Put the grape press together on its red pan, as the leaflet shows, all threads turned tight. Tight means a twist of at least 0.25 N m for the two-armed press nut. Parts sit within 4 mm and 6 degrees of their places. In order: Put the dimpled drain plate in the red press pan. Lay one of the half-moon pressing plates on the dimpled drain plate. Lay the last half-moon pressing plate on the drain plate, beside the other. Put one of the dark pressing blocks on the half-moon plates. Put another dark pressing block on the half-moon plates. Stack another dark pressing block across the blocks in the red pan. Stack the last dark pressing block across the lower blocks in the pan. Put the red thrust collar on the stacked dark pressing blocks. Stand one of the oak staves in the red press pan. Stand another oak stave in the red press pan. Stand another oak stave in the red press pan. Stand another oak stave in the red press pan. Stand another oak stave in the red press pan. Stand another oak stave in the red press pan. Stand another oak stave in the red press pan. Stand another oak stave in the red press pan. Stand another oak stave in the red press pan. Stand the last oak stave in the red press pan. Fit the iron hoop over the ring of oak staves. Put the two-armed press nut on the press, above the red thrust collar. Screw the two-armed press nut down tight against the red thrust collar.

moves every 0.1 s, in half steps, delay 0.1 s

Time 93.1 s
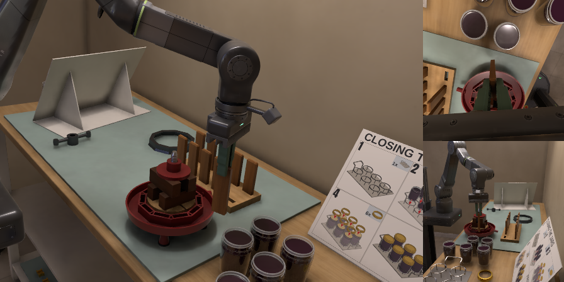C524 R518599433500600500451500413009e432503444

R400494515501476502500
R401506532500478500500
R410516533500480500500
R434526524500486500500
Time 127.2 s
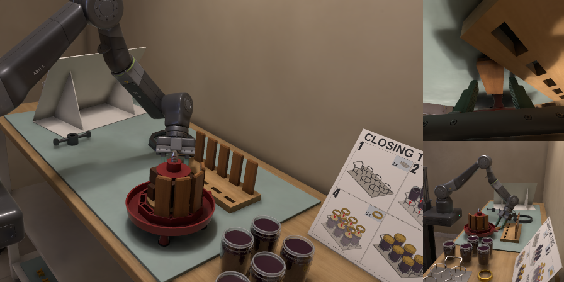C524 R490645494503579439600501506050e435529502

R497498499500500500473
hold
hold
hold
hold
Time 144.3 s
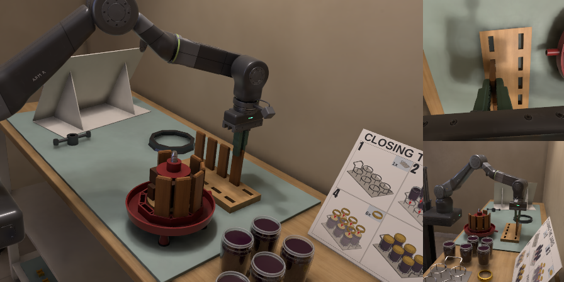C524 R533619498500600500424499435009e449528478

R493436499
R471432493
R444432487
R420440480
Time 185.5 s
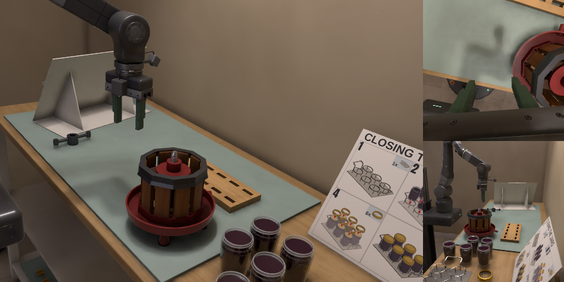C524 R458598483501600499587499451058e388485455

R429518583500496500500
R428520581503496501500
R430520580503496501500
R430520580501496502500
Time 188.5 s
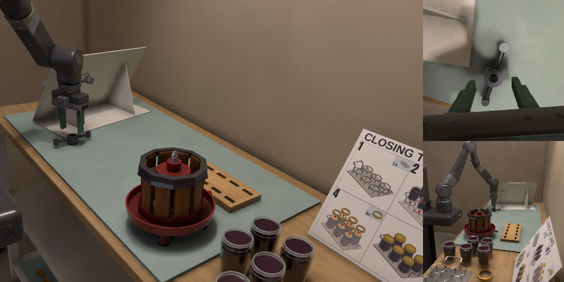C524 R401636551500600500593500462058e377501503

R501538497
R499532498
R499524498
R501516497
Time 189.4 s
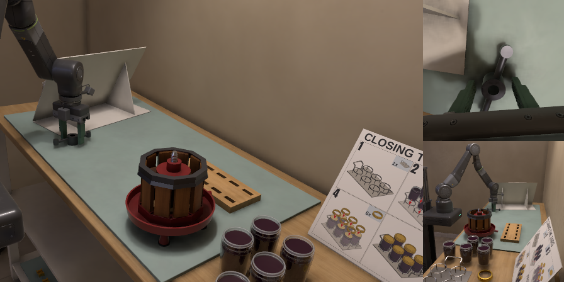C524 R401645551500600500593500462058e378507510

hold
hold
hold
hold
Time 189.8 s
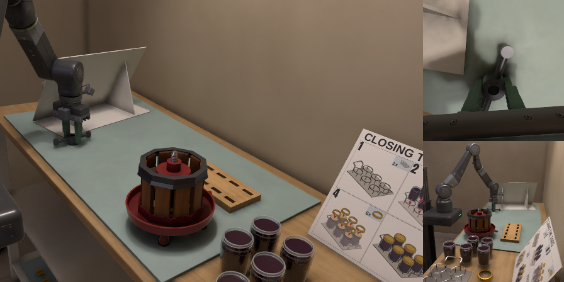C524 R401645551500600500593500463033e378507510

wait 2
R499490498
R499480498
R499466498
R502454495500502500500
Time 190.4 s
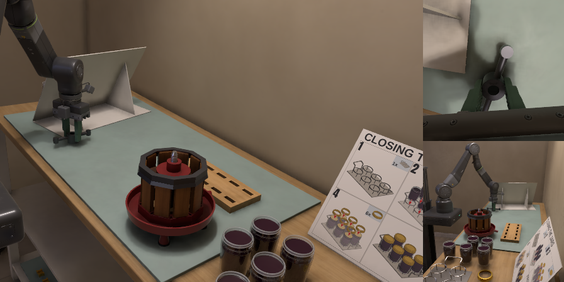C524 R401644551500600500593500463033e378506509

R516440478500508500500
R535434459500514500500
R553440440501520502500
R564450431500524500500
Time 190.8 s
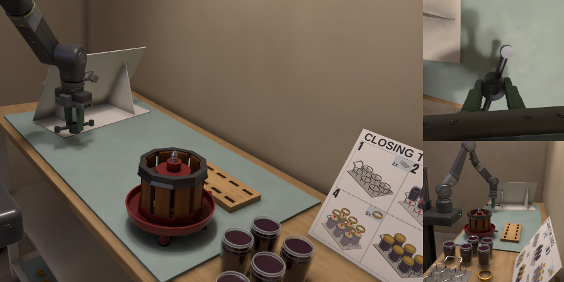C524 R406631545500600500590500456033e379499499

R569458422500526500500
R571460421500528500500
R572462421499528498500
R572464421499530498500
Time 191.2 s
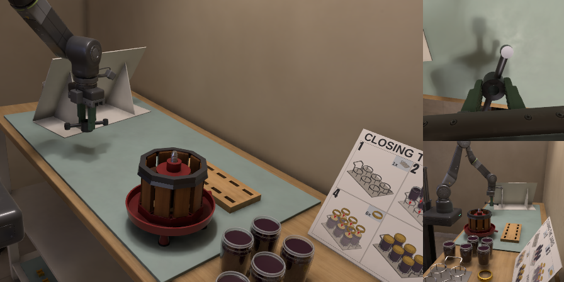C524 R421622529499600501579501439033e384492485

R571464421499532498500
R571464421500532500500
R571464421500532500500
R571464421497532499500
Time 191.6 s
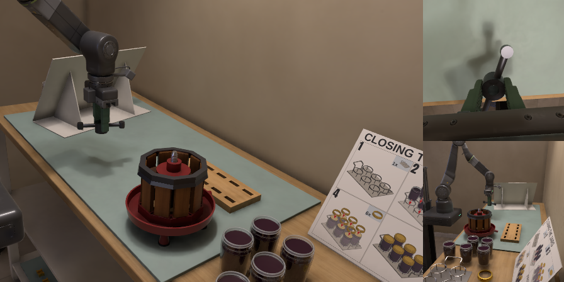C524 R436615512499600501563501423033e388488473

R571464421497534499500
R573462423499534498500
R573464423499532498500
R571464423500532500500
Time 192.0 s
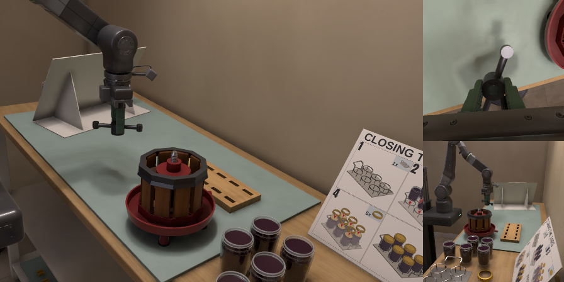C524 R449608498500600500545501411033e391486463

R571464423500532500500
R573462423499532498500
R573462423499530498500
R571464423497530499500
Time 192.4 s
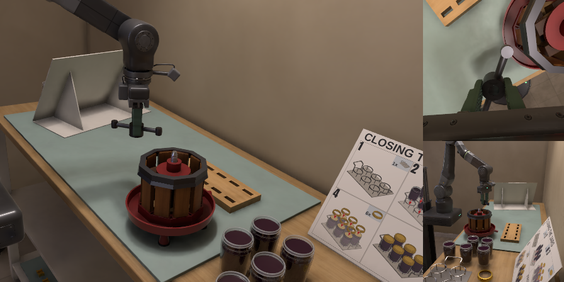C524 R466600479500600501520501402033e394486457

R571466421497528499500
R571466421500526500500
R571472423500524500500
R567482428499522498500
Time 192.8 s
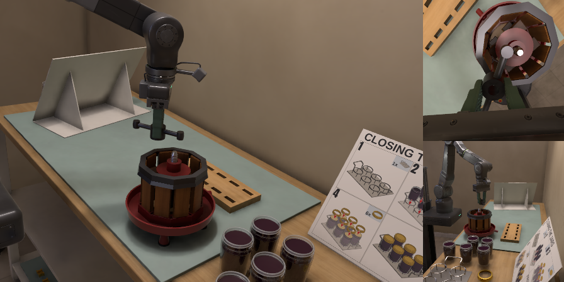C524 R482593462499600501500501400033e401488453

R549500446499516498500
R528514468499508498500
R510512489
R501502497
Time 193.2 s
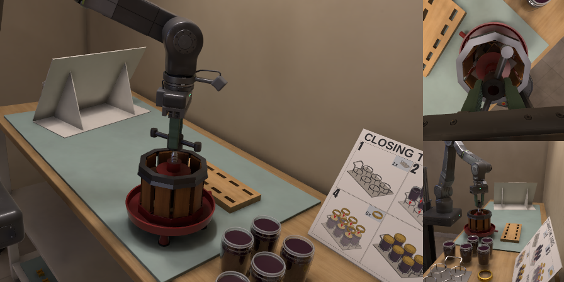C524 R491594452500600500490500401033e409490451

hold
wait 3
R494498502500502500500
R493498505
R494496502500500500500
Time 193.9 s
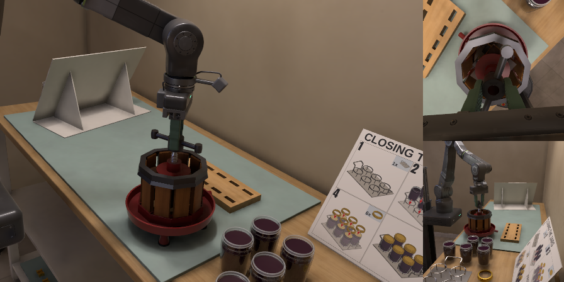C524 R491595452500600500489500401033e410491451

hold
hold
R498506501
R498514501
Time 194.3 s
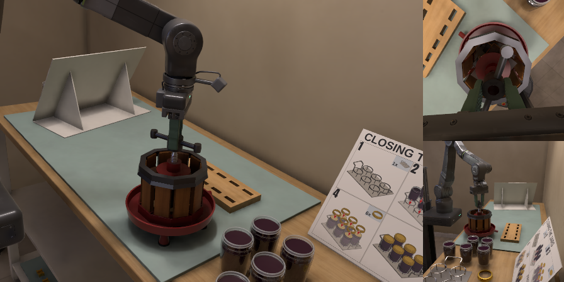C524 R491595452500600500489500401033e410491451

R498518501
R497514499
R497508499
hold
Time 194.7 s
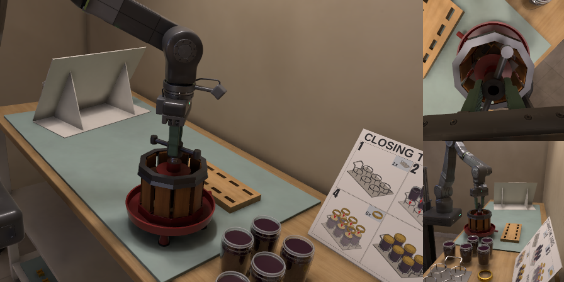C524 R491599452500600500489500401033e412491451

hold
R498500501500544500500
R498500501500590500500
R498500501500608500500
R498500501500610500500
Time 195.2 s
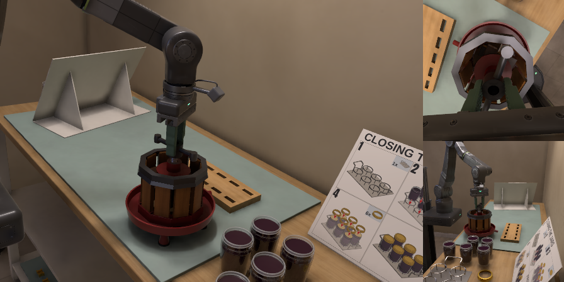C524 R491599452500600500468500405033e412492451

R498500501500610500500
R497502499500602500540
R497502499500564500540
R497502499500524500540
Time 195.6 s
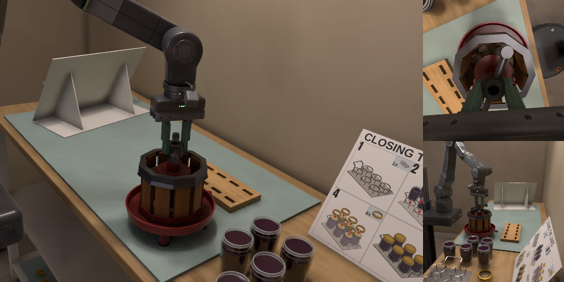C524 R491599452500600500406500466033e412492451

R498502501500502500540
R498502501500498500540
R498498501500498500540
R497498499500500500536
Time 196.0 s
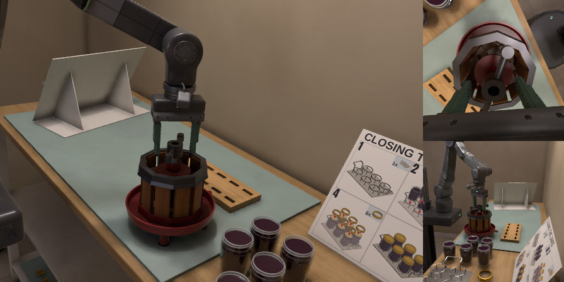C524 R491599452500600500403500476075e412492451

hold
R493498494500498500500
R477498471500490500500
R458496444500480500500
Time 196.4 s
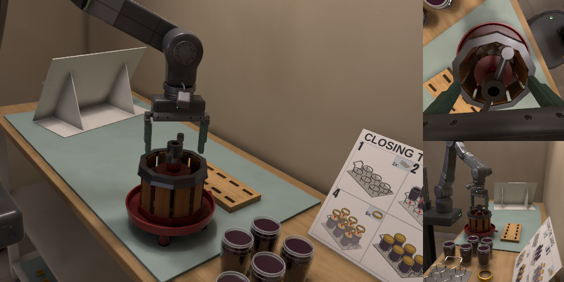C524 R491599452499600500403500475110e412492451

R447496429499476498500
R442498431500476500500
R431500462500476500500
R428500499500476500500
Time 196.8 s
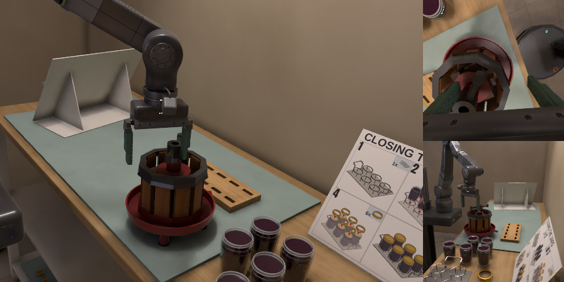C524 R481599438500600500408500460110e404488446

R441500539498474501500
R472500562498474501500
R516500567500476500500
R554500555500476500500
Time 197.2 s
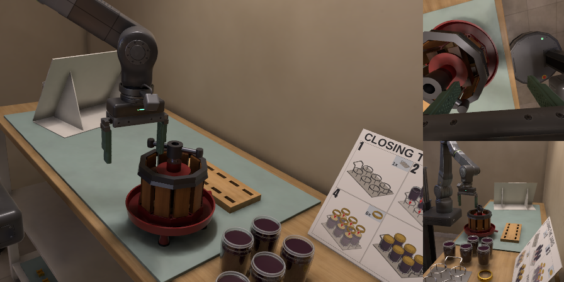C524 R470599444500600500417500444110e396486447

R580502520500474500500
R589502483500474500500
R569500444502476499500
R541500419502476499500
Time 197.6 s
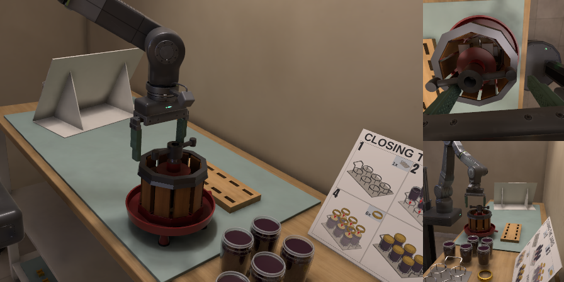C524 R484600449500600499429499429110e408490450

R498500414500476500500
R462500427499476498500
R436498462499476498500
R428498501500476500500
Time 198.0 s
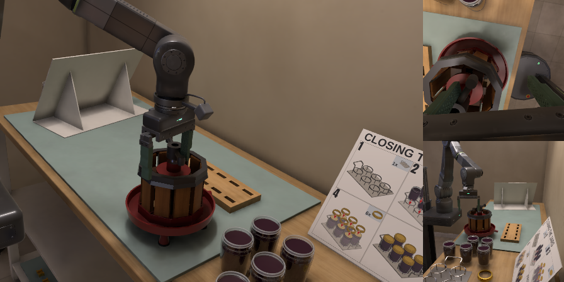C524 R486600432500600500443500418110e410490444

R446500541498476501500
R477500567498476501500
R518502573500476500500
R555502561500476500500
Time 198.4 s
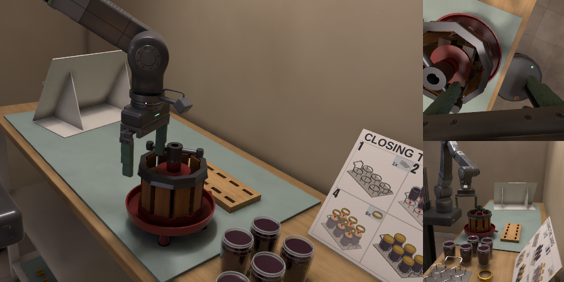C524 R476600438500600500459500409110e402487446

R583502530500476500500
R591500493500476500500
R575500452502476499500
R546500426502476499500
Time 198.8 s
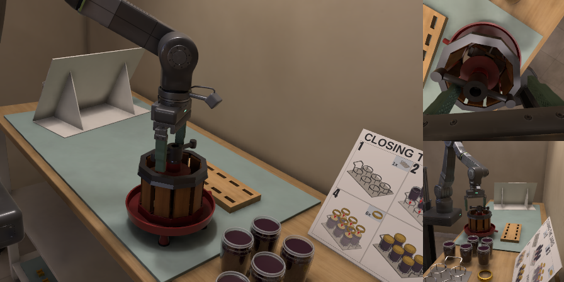C524 R491600445499600499476499403110e414492449

R502500419499476498500
R465500430499476498500
R438498468499476498500
R431498508499476498500
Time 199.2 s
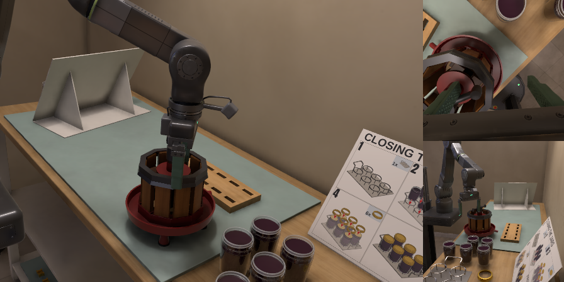C524 R494601429500600500495500400110e417493443

R446500547498476501500
R475500572500476500500
R517502580500476500500
R552500569500474500500
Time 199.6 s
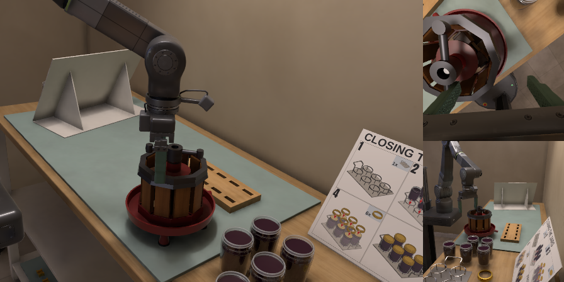C524 R484601437500600500512500401110e408490446

R581500537501474502500
R592502502500476500500
R577502460502478499500
R546500434502476499500
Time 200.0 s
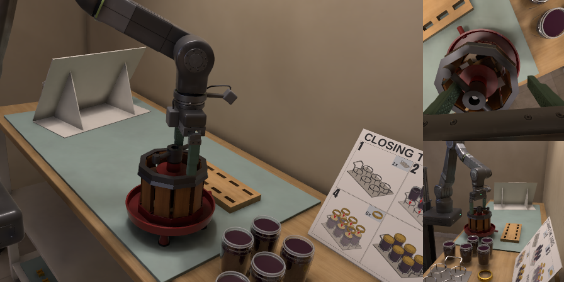C524 R500601445500600499531499405110e420495450

R505498426499476498500
R467498438499476498500
R438498472499476498500
R428498509500476500500
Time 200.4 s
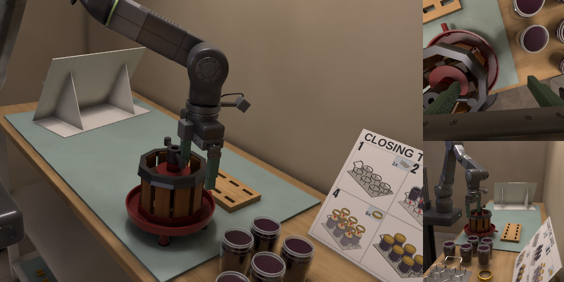C524 R503602431500600500548500412110e423497444

R442500551500476500500
R471500578500474500500
R511502587501474502500
R549500577500476500500
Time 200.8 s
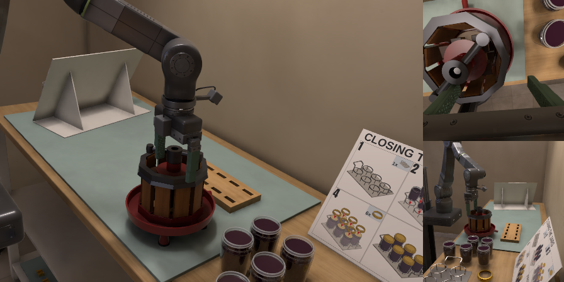C524 R492602440500600500563500422110e414492447

R574502544500476500500
R575500511500478500500
R528500505502486499500
R468498516
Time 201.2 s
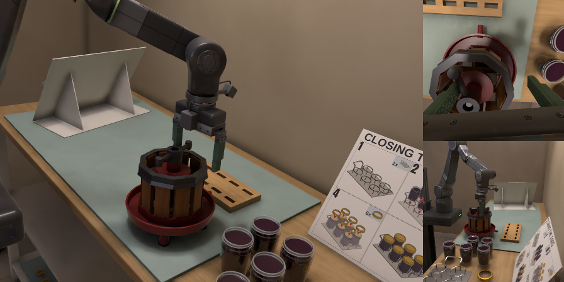C524 R505602450500600499576500435110e424498452

R421496514
R408496505
R438498498
hold
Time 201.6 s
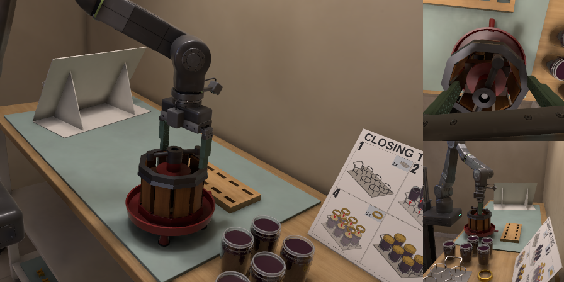C524 R493602452501600500577500437110e415493452

hold
hold
hold
hold
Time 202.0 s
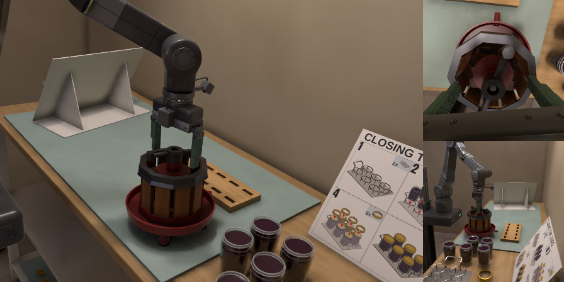C524 R491602452500600500577500437110e413492452

R498498501500500500460
R498500501500500500460
R496500502500500500460
R496498500500500500460
R497498499500500500460
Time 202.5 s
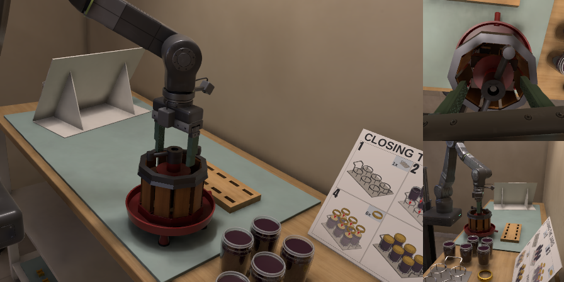C524 R491603452500600500577500437076e414492452

R497498499500500500460
R498498501500500500460
R498498501500500500460
R498498501500500500467
